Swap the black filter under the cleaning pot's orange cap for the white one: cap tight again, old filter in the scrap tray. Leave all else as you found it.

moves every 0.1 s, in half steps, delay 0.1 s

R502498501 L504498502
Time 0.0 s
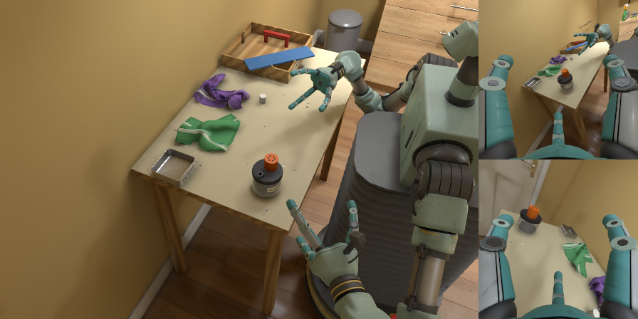C548 R550691493426507433433500574142t500418647i571541647m429541647e636743531 L539667361479507598595478522142t500582647i571459647m429459647e592719311

R502494501 L502492501
R502482501e500484500 L502480501e498482499
R504464502e500466500 L502464501e500464500
R504446502e499450502 L504448502e498450499
R504436502e493444506 L504436502e495442498
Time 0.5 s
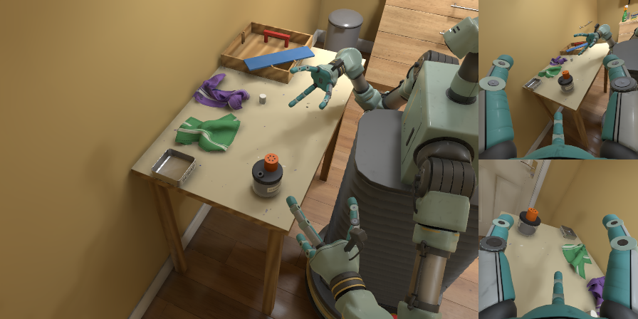C548 R550687493426507433433500574142t500418647i571541647m429541647e635741531 L538663361479507598595478522142t500582647i571459647m429459647e591716310

R502438501e493444506 L504436502e495442498
R502442501e495446502 L504440502e496444498
R502448501e498450499 L504446502e500450500
R504450502e501452498 L504450502e500452500
R504452502e501454498 L502452501e500454500
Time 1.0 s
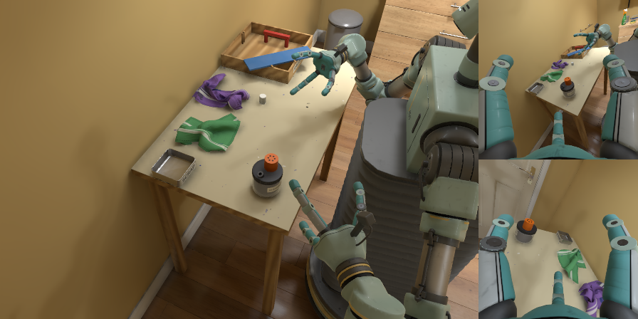C548 R550674493426507433433500574142t500418647i571541647m429541647e634728532 L539650361479507598595478522142t500582647i571459647m429459647e591703310

R504454502e503454497 L502454501e501454503
R502462501e510458492 L502462501e506460505
Re510472492
hold
L504498502
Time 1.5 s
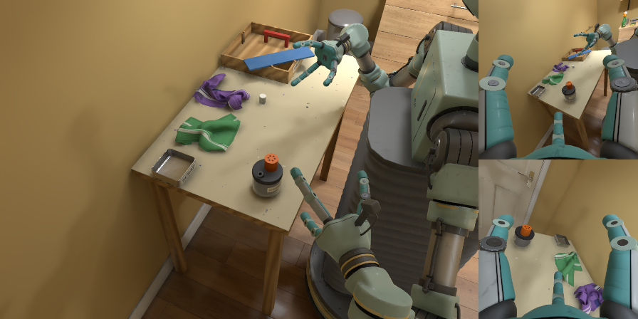C548 R550666493426507433433500574142t500418647i571541647m429541647e635718531 L538642361479507598595478522142t500582647i571459647m429459647e592694311

hold
hold
hold
hold
B502506500
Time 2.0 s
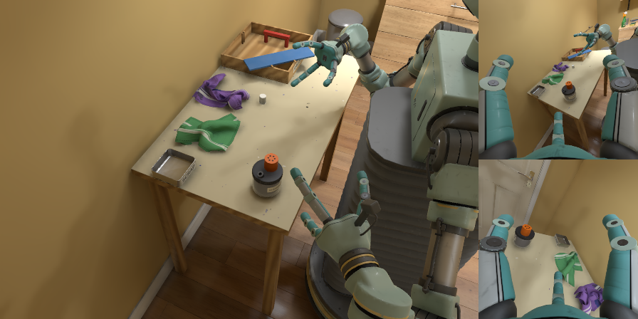C548 R550667493426507433433500574142t500418647i571541647m429541647e636718531 L538642361479507598595478522142t500582647i571459647m429459647e592694311

B504518500
B508532500
B511544499
B513553499
B513557499
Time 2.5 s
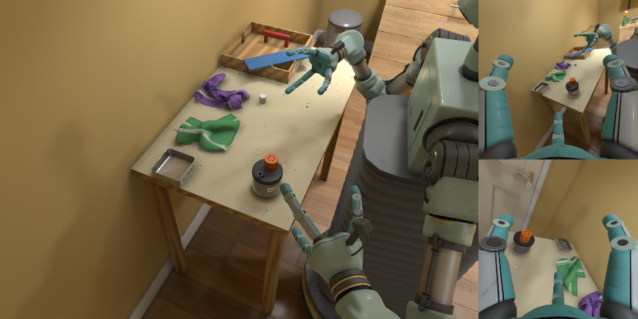C548 R543667481426507433433500574142t500418647i571541647m429541647e629718520 L531642349479507598595478522142t500582647i571459647m429459647e586694300

B514557500
B513553500
B511545500
B508535499
B505522500
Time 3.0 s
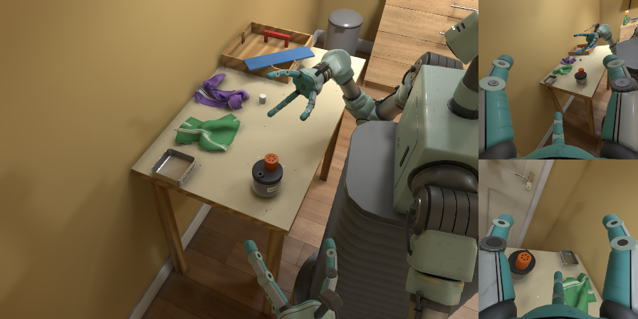C548 R528667455426507433433500574142t500418647i571541647m429541647e615718495 L516642323480507598595478521142t500582647i571459647m429459647e571694275

hold
hold
hold
hold
hold
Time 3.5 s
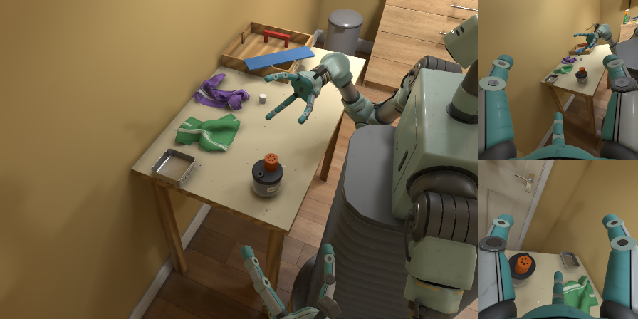C548 R527667454426507433433500574142t500418647i571541647m429541647e613718490 L516641322480507598595479522142t500582647i571459647m429459647e568694270

hold
L501498498
hold
hold
hold
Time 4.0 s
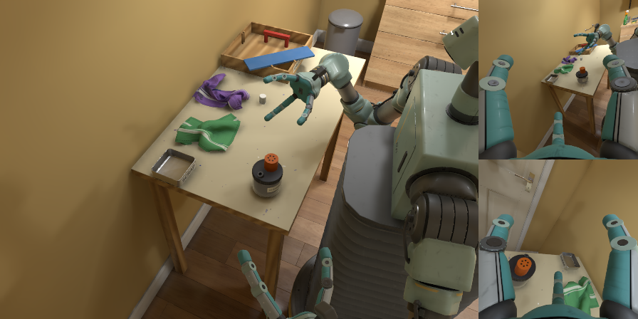C548 R526666453426507433433500574142t500418647i571541647m429541647e612718490 L514642321479507598595478522142t500582647i571459647m429459647e568694270

hold
hold
Lt500500499i499501500m492495496
Lt500491503i489507504m484491491
Lt500481506i483510506m485492491
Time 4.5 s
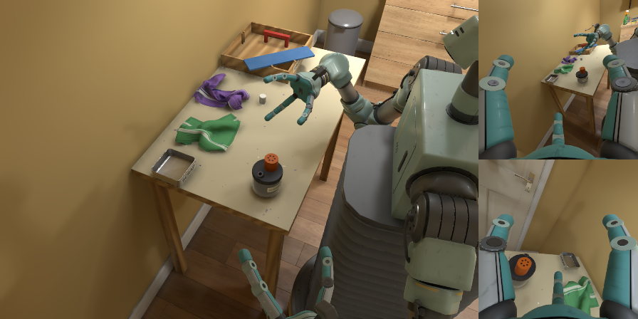C548 R526667453426507433433500574142t500418647i571541647m429541647e612718490 L515642321479507598595478522142t500581646i570460647m425456645e568694270

Lt500481505i483510505m490494492
Li487507502m494496494
Lt500493501i491505501
Lt500494500i493504500
Lt500495500i494503499
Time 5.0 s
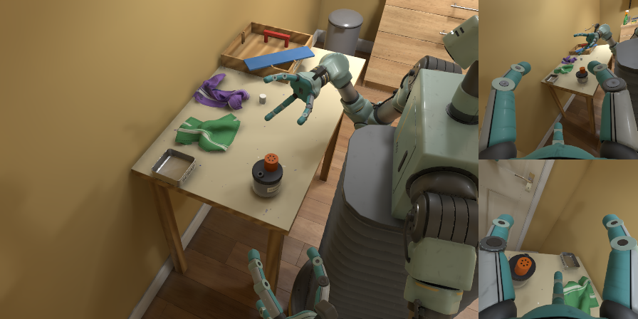C548 R526667453426507433433500574142t500418647i571541647m429541647e612718490 L515642321479507598595478522131t500560652i549472652m410448634e568694270

Lt500495500i495503499
Lt500495499i495503499
Lt500495499i495503498
Lt500495499i495503498
Lt500494499i495503498
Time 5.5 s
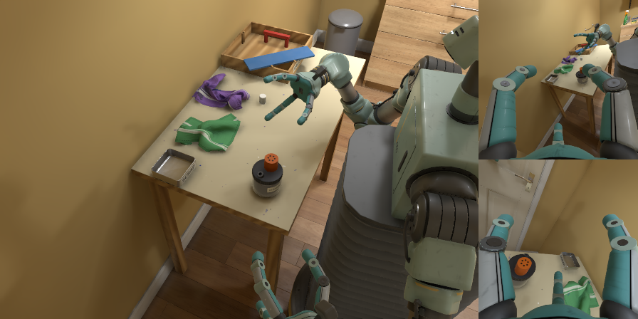C548 R526667453426507433433500574142t500418647i571541647m429541647e612718490 L515642321479507598595478522118t500551651i540477650m410448634e568694270

Lt500494498i495503498
Lt500494498i495503497
L505496502t500495498i496502498
L505494502t500494498
Lt500495498
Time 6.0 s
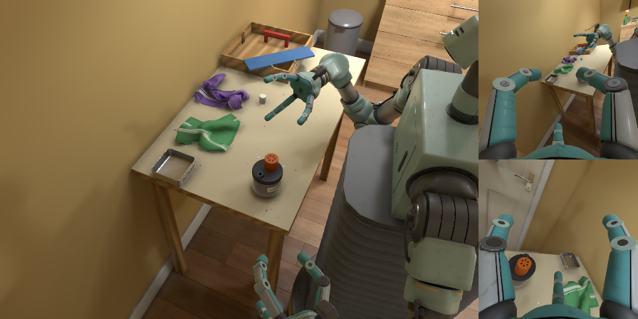C548 R526667453426507433433500574142t500418647i571541647m429541647e612718490 L515642321479507598595478522107t500542649i533481647m410448634e568694270

hold
hold
R503502499490502482500t500503500i497499500m503498500 L503510517500500491500
R502504496478504461500t500512500i490494500m510494500 L501524536499500482500
R501510494460510434500i490494500m510494500e466486513 L499544561500502467500
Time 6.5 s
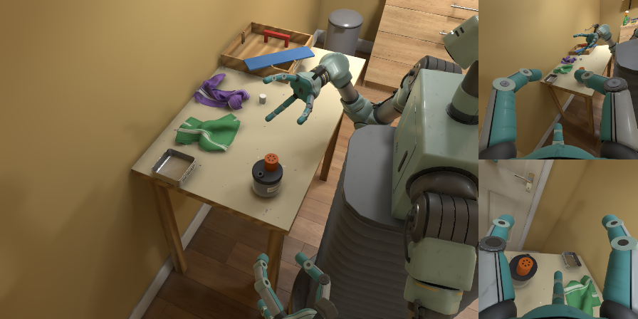C548 R526667452426509433434506575142t500420647i569540647m432539647e612718490 L515643322480508598595475522104t500537647i533481647m410448634e568694270

R500512491448518415500t500510499i491495499m509495499e452484513 L496556577499502458500
R499516488440526400500t500506500i491495500m509495500e441480513 L497568589501500450500
R498516486438532395500t500505500i490494500m510495500e433472516 L497572595500498447500
R497516488437540392500t500505500i490494500m510494500e428470514 L498574598499498445500
R499516487439548393500t500507500i490494500m510494500e426468513 L496574597497498444500
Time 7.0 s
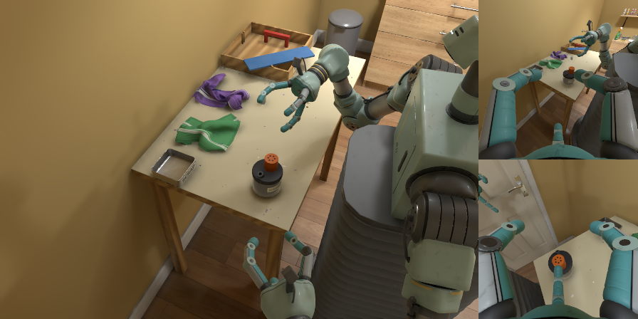C548 R526671450430533437475572565108t500435647i552530647m448530647e602714494 L514657340484514598580444522104t500537647i533481647m410448634e569700275

R499518487441554397500t500508500i490494500m510494500e426466508 L496574597497496444500
R498518486444560400500t500508500i490494500m510494500e427464506 L496574597496496446500
R498516486447566404500t500508500i490494500m510494500e433458512 L497574595496494446500
R498516486451570405500t500509500i490495500m510494500e445444530 L496572592495494447500
R498516486453576409500t500509500i495497500m504497500e455432546 L496572592495492447500
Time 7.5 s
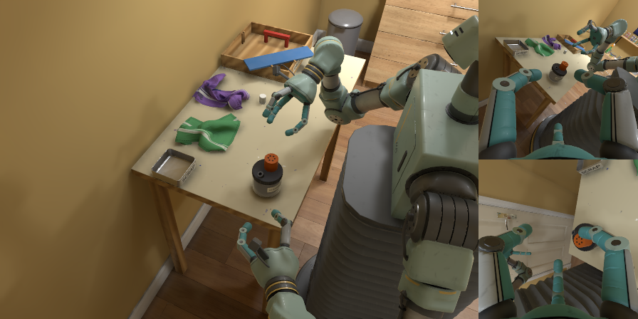C548 R525676447439558446559578518076t500447647i537521647m463521647e586706496 L513675362490523597548416525104t500537647i533481647m410448634e567706281

R499516488458582413500t500511500i496498500m504498500e460426550 L497570593494492449500
R498518486461588416500t500505500e458422545 L497572595493492447500
R498518486465594418500t500508498i487492496m514493496e454420538 L497572595493490447500
R496518485467600422500t500505500i499499500m501500500e452420529 L495574594492488446500
R496518485470604425500t500509499i492495498m508495498e450420519 L494574596491488448500e477536580
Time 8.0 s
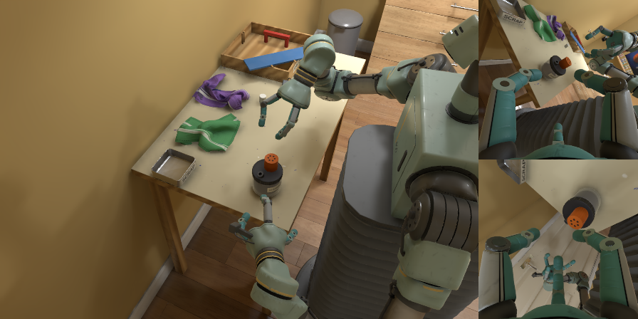C548 R524682444454579460583522449052t500460646i527516645m473516645e576690505 L512692384495531595509405531104t500537647i533481647m410448634e562713293

R497518483475608429500t500501501i506503502m494503502e449422510 L494574596491488448500e477534584
R498518484480612434500i505503501e448424503 L496576597491488448500e482534588
R498518484486616439500m494503501e447424496 L497572593490486449500
R497518483491618443500e449426488 L496566586489486451500
R497520483495620447500e449428481 L497554569491488461500
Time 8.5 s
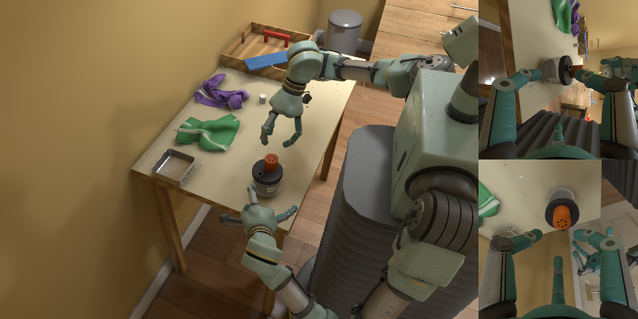C548 R523687441473594477513480403057t500463647i531518647m469518647e564672508 L510710405500539592467413537104t500537647i533481647m410448634e559721312

R494520484500622452500e452434476 L498540552493492473500
R496520485506620459500e452452465 L500524529496494485500
R496516485511616466500e454470457 L501508513
R498514486512594473500e463480461
R499510488511570481500 L503496499500500500500
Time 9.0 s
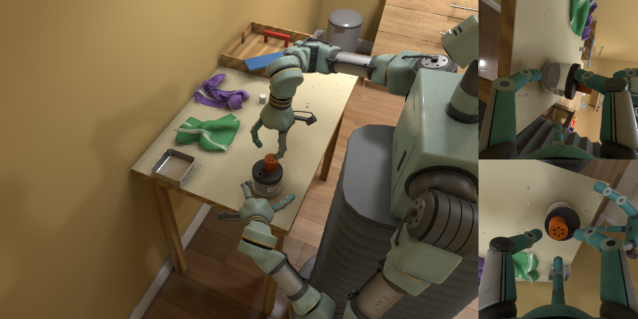C548 R522692438494600495426493433058t500463647i532518647m468518647e553659502 L510717414503542591451421538104t500537647i533481647m410448634e558723322

R501504494507542490500
hold
hold
hold
hold
hold
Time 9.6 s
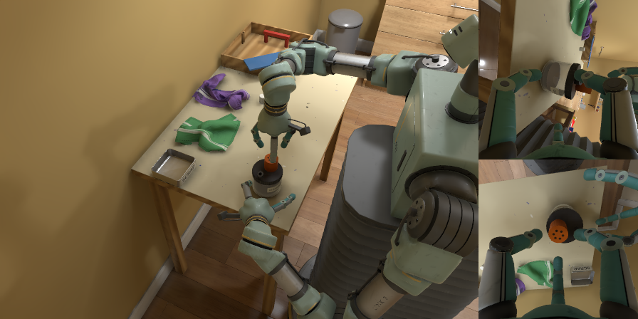C548 R522693437500600500411500454058t500463647i532518647m468518647e549657498 L510717414503542591451421538104t500537647i533481647m410448634e558723322

hold
R504496500 L501498498
L499498497
hold
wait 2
R500502500500504500500 L503506519
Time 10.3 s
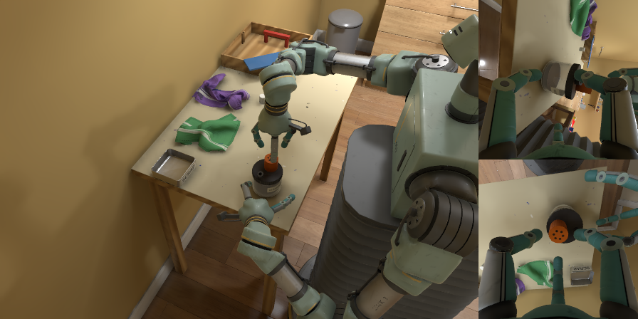C548 R523693437500600500411500454058t500463647i532518647m468518647e549657498 L510717414503542591451421538104t500537647i533481647m410448634e558723322

R499508502500510500500 L502514538
R499520502500514500500 L502520558
R499530502500516500500 L502520569
R499540502500514500500 L503516572
R502544501500514500500 L504512570
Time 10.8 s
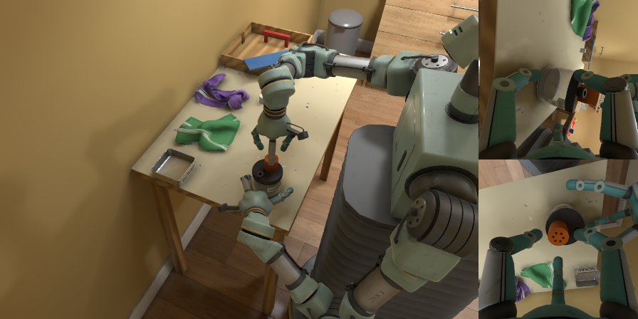C548 R522697438500600500408500461058t500463647i532518647m468518647e550660497 L510721424503542591451421538104t500537647i533481647m410448634e558724328

R502540501501512503500 L502506558e493502554
R503530499501510503500 L505504548
R503518499 L502500529
R503506499500502500500
hold
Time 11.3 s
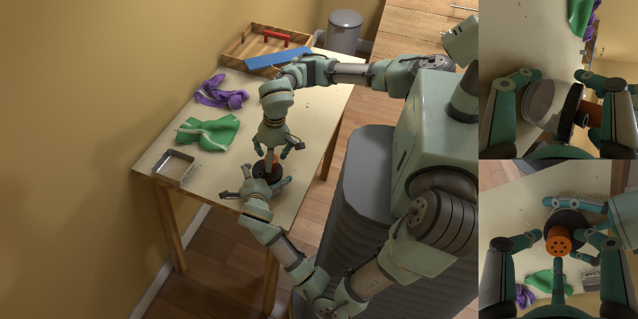C548 R522705438500600500405500468058t500463647i532518647m468518647e552669496 L510723436503542591451422538104t500537647i533481647m410448634e557725339

hold
R501496498500498500500t500505500i496498500m504498500 L503498499t500495500i496502500m523514513
R501496498500496500500t500512500i489494500m511494500 L503500499t500487500i489506500m530517513
Rt500512500 Lt500487500i489506500
R503498499t500513500i489494500m511494500 Lt500486500i495503500m505503504
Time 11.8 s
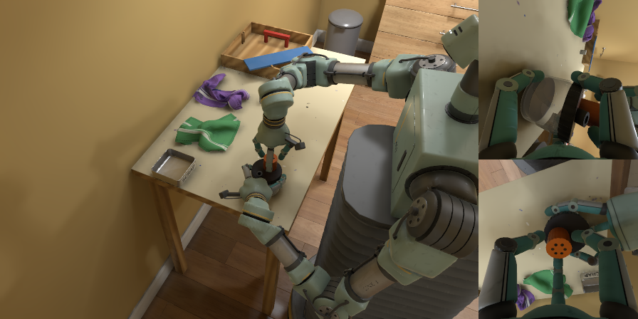C548 R522705438500600500406500467043t500471647i526515647m474515647e552669496 L510723436503542591451421538083t500530647i529484647m427458643e557725339

Rt500513500i489494500m500500499 Lt500488495i486506494m519511507
Rt500505497i493496496m509495496 Lt500480490i475512487m537521508
Rt500514492i481488488m523487488 Lt500475485i468516480m553531504
Rt500522486i470482479m534480479 Li471513483m549528505
Rt500519490i475486485m527484485 L503500497t500477488i475505488
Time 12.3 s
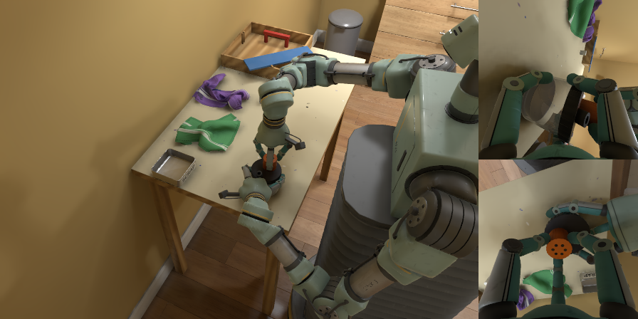C548 R522705438500600500406500467034t500477646i522512646m476513646e552669496 L510723436503542591451422538069t500524645i520496642m427458643e557725339

Rt500517492i476488487m525487487 L503502497t500478489i479500492m547529505
L503504497i479499492
L503506499
Li479498491m546530505
hold
Lt500477488i479497492
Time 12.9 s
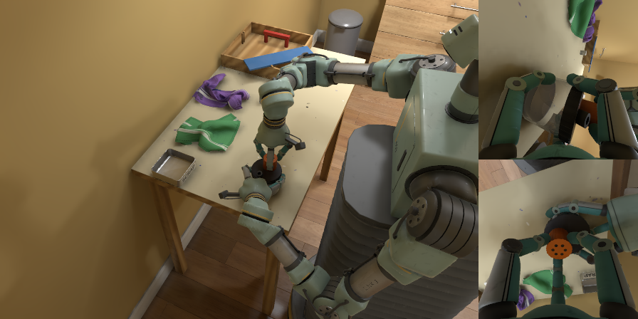C548 R522705438500600500406500467034t500477646i522512646m476513646e552669497 L510723436503542591450422538069t500524645i518497642m426459643e557725339

hold
Li479497492m546529506
R499498497500498500500
R499498497500492500500t500518491i474488486m527486486
R501498498500482500500t500521489i471487483m530484483 Li480496493m546529506
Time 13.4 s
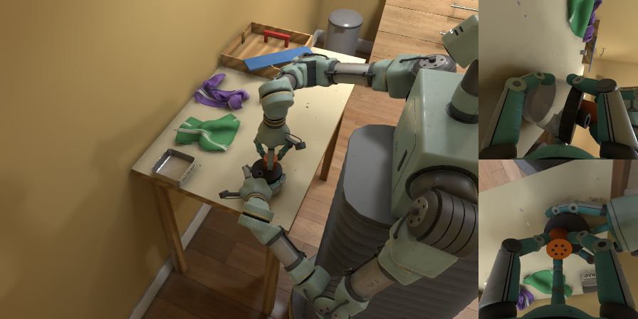C548 R522705438500600500406500466034t500477646i522512646m476513646e552669496 L510723436503542591451422538069t500524645i518496642m424460642e557725339

R500498500500464500500t500523488i469485480m533483480
R500498500500442500500t500524487i468483479m535483479
R500498500500412500500m536485479 Lt499478489i480495493m545529506
R499496502500384500500i471480480m537487479
R499496502500368500500
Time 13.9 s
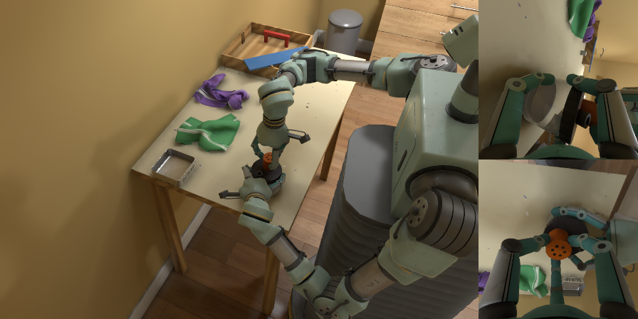C548 R522705438500600500428500430033t500478645i518515646m474510646e552666498 L510723436502542591451421538069t500523645i517496642m423461642e557725339

R499498502500362500500i473478480m538488479
R500498500500360500500 Lt499479489i481495494m545527507
R500498500500360500500
R498498499500360500500 Lt499479489i482494494
R498496499500360500500
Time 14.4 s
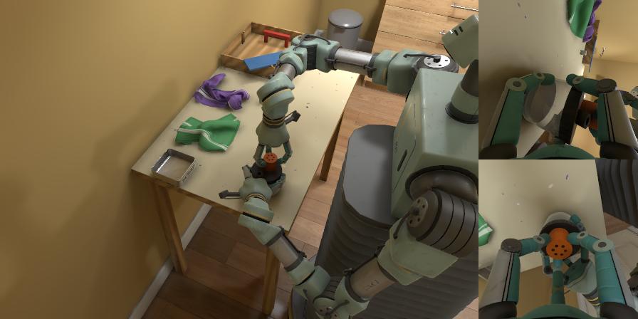C548 R522705439500600500527500404033t500478645i521512646m476513646e551655501 L510723436502542591451421538069t500523645i517496643m424460642e557725339

R499496497500360500500i468482479m536485478
R499496497500362500500 Lt499479490i482493495m543528507
R499496497500362500500i466486479m533482479 L502504496
R499496497502360501500 Lt499479489i483492495
R501496498502360501500 Lt499479489
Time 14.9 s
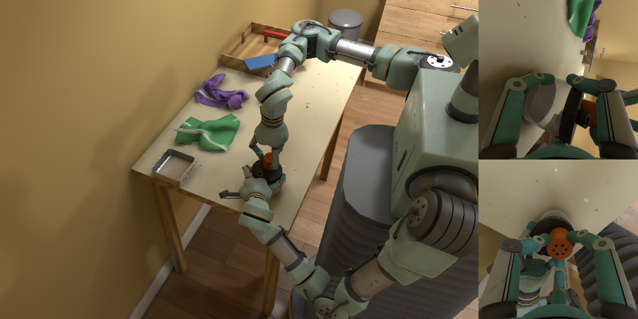C548 R521705438500600500598500479033t500478645i523510646m478515646e550645502 L510723436502542591452421538069t500523645i518495643m424460642e557725339

R502496496500360500500t500523488i465487479m533481479 Lt499480490i483491496
R502496496500362500500 Lt499480490m542528507
R502496496499360502500 Lt499480490i483490496
R502496496499360502500 Lt499480490
R502496496499360502500 Lt499480490i484490496
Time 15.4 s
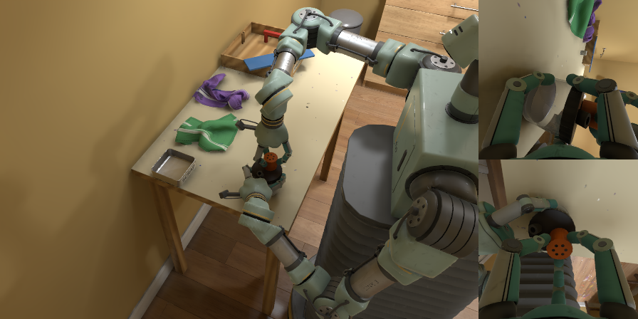C548 R521705438500600500564500577033t500478645i522511646m477514646e549635501 L510723436502542591452421538069t500523645i518495643m423460642e557725339

R503496499500362500500 Lt499480490m542527507
R503496499500360500500 Lt498480490i484489496
R503496499500360500500 Lt498480490
R503496499499360502500i465487478m533482479 Lt498480490
R503496499499360502500 Lt498480490m541527507
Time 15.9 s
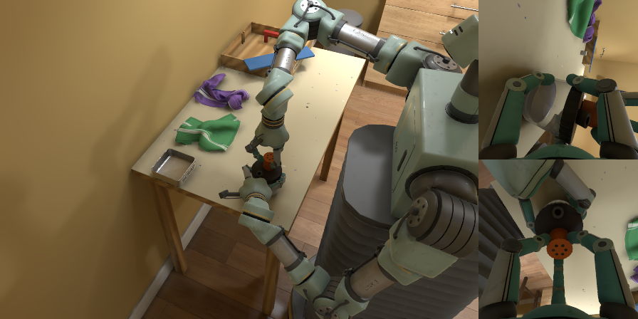C548 R521704437500600500462500593033t500478645i522511646m477514646e549627499 L510723436502542591452421538069t500523645i518495643m423461642e557725339

R504496500499360502500 Lt498480490
R504496500500360500500 Lt498480490
R504498502500362500500 Lt498480490i485490497m541526507
R502498501500362500500 Lt498480490
R502498501500364500500m536486479 Lt498480490
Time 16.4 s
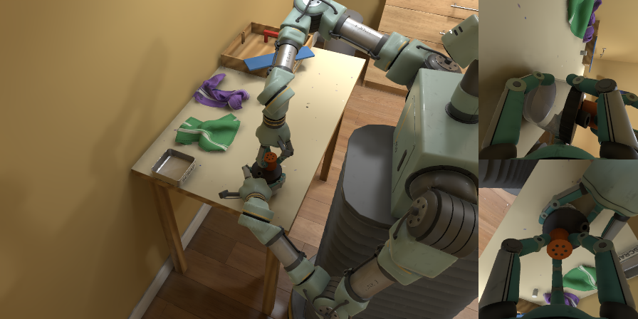C548 R522704438500600500401500510033t500478645i521514646m476511646e549620497 L510723436502542591452421538069t500523645i517495643m423461642e557725339

R502498501500384500500 Lt498480490
R502498501500412500500 Lt498480490
R500498500500450500500 Lt498480490
R500498500500478500500t500522489i467483479m536487479 Lt498480490
Rt500516493i473486485m531491485 Lt498480490
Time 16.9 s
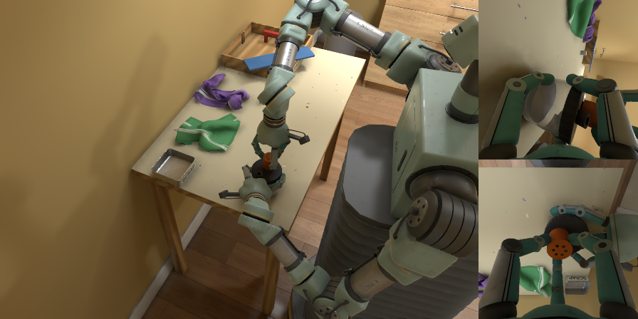C548 R522704438500600500418500443033t500478645i521514646m476512646e549616496 L510723436502542591452421538069t500523645i517495643m423461642e557725339

Rt500517492m531490484 Lt498480490
Rt500520491i469485481m534487481 Lt498480490m540526507
Rt500516493i474488486m527488486 Lt498481490
R501498498500502500500t500505498i490496497m510496497 Lt498481490
R501498498500506500500t500499500i500501500m499500500 Lt498481490
R501498498500520500500t500498500i502501500m499501500 Lt498481490
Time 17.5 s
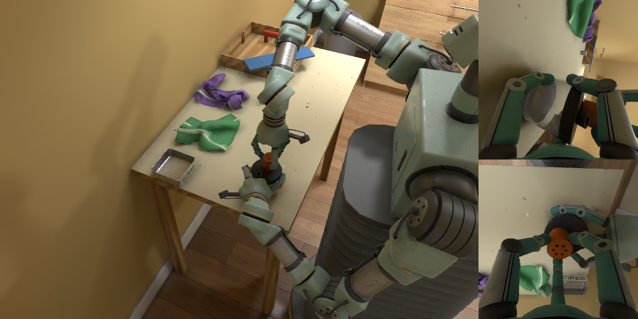C548 R522704438500600500418500442035t500477646i522514647m476513647e549616496 L510723436502542591452421538069t500523645i517495643m423461642e557725339

R498500499500536500500t500497500i502502500m498502500 Lt498481490
R498500499500560500500t500497500i503502500m497502500 Lt498481490
R498498499500582500500t500492500i505503500m496503500 Lt498481490m540525507
R501498498500604500500 Lt498481490
R503498499500616500500i503501500m499501500 Lt498481491
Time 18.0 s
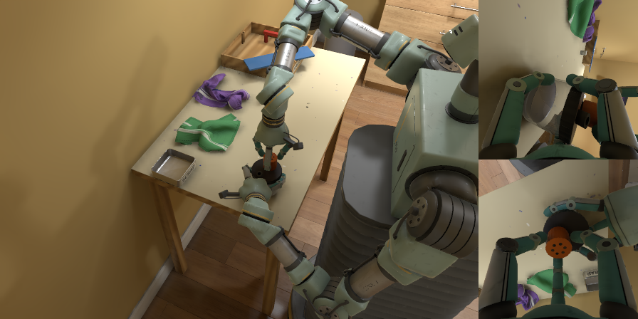C548 R521704438500600500402500480048t500469646i527516647m471516647e549618496 L510723436502542591452421538069t500523645i517495643m423460642e557725339

R503498499500622500500t500499501 Lt498481491
R503498499500624500500e500534511 Lt498481491m539526508
R501498498500626500500 Lt498481491
R501498498500626500500 Lt498481491
R501498498501624503500 Lt498481491
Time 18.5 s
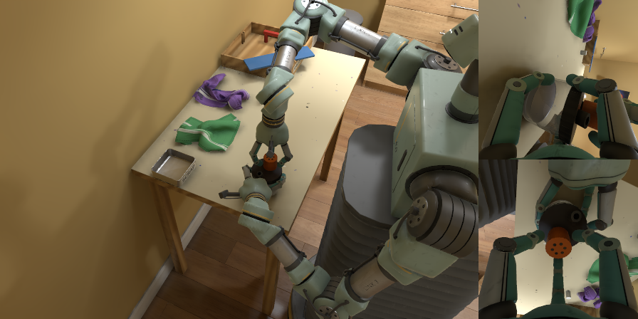C548 R521704438500600500427500568051t500467647i529517647m471517647e549624499 L510723436502542591452421538069t500523645i517495643m423460642e557725339

R503498499501624503500 Lt498481491i485489497
R503498499500624500500 Lt498481491
R502498501500626500500t500499500 Lt498481491
R501498498500626500500 Lt498481491
R501498498500624500500 Lt498481491
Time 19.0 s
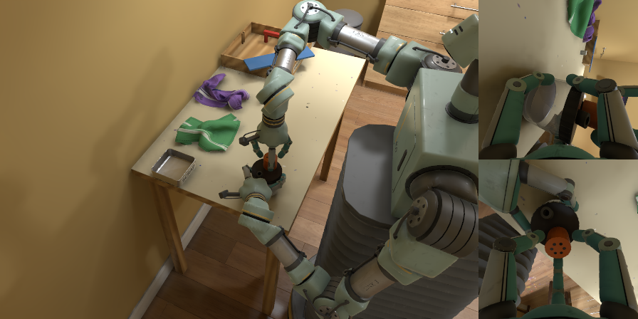C548 R521704438500600500515500599051t500467647i529517647m471517647e549630500 L510723436502542591452421538069t500523645i517495643m423460642e557725339

R503498499500624500500 Lt498481491
R503498499500624500500 Lt498481491
R503498499499624502500 Lt498481491
R503498499500624500500 Lt498481491
R500498500500626500500 Lt498481491m539525507
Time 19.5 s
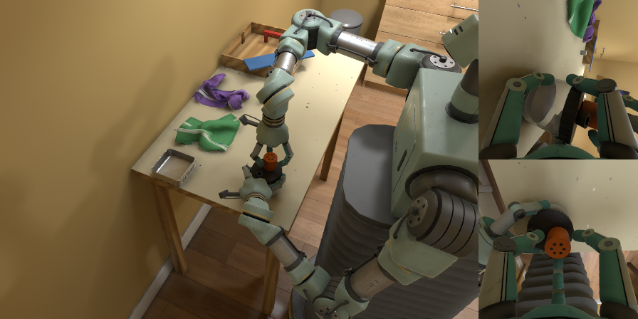C548 R522704438500600500590500544052t500466647i529517647m471517647e550637501 L510723436502542591452421538069t500523645i517495643m423460642e557725339

R501498498500626500500 Lt498481491
R501498498500626500500 Lt498481491
R503498499500624500500 Lt498481491
R503498499500624500500 Lt498481491
R503498499500624500500 Lt498481491i484490496
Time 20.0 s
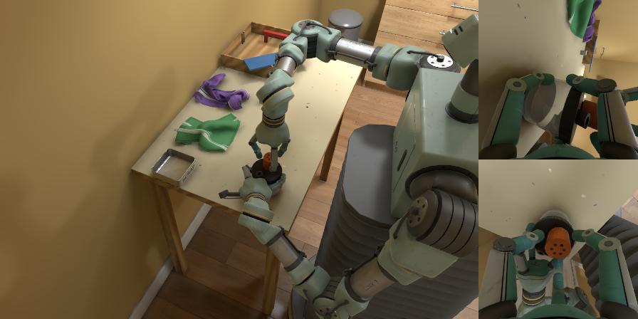C548 R521704438500600500587500450052t500466647i529517647m471517647e550645502 L510723436502542591452421538069t500523645i517495643m423460642e557725339

R501498498500624500500 Lt498481491
R501498498500624500500 Lt498481491
R501498498500624500500 Lt498481491
R501498498500624500500e500544489 Lt498481491
R501498498500624500500 Lt498482491
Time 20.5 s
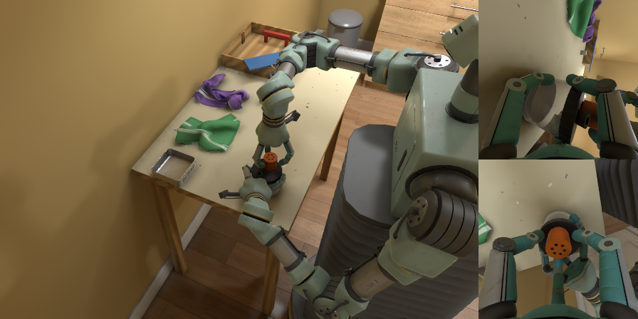C548 R521704438500600500508500400052t500466647i529517647m471517647e551653501 L510723436502542591452421538069t500523645i517495643m423460642e557725339

R503498499500626500500 Lt498482491
R502498501500626500500 Lt498481491
R503498499500622500500 Lt498481491
R501498498500604500500 Lt498482491
R501498498500580500500 Lt498482491
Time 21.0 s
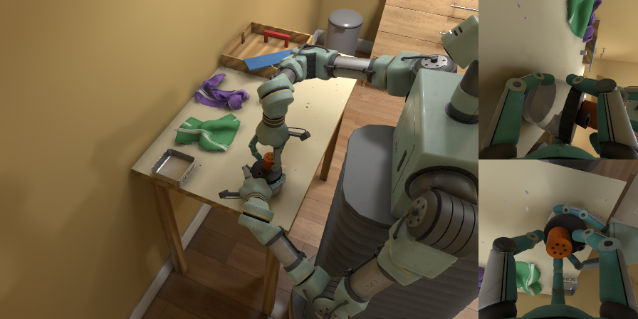C548 R522704438500600500423500437052t500466647i529517647m471517647e551662499 L510723436502542591452421538069t500523645i517495643m423460642e557725339

R501498498500548500500 Lt498482491
R503498499500522500500 Lt498482491
Lt498482491
Lt498482491
Lt498482491
Rt500505500i496498500m504498500 Lt498482491
R500498500500498500500t500513500i489494500m511494500 Lt498482491
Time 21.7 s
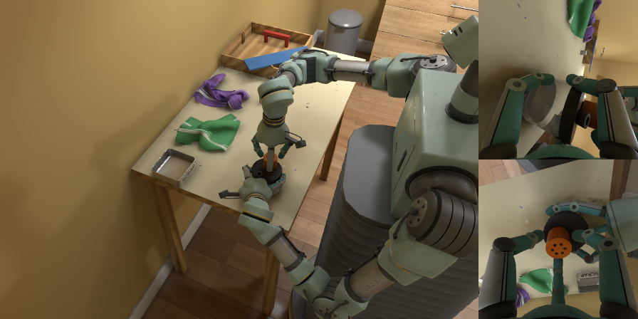C548 R522704438500600500408500462052t500466647i529517647m471517647e552666498 L510723436502542591452421538069t500523645i517495643m423460642e557725339

R500498500500496500500t500513500i489494500m511494500 Lt498482491
Rt500513500i489493500m512493500 Lt498482491
R501498498500496500500t500505497i494496497m506496497 Lt498482491
R501500498500486500500t500513493i483490491m517490491 Lt498482491m539524507
R501500498500472500500t500521488i474484483m526485483 Lt498482491
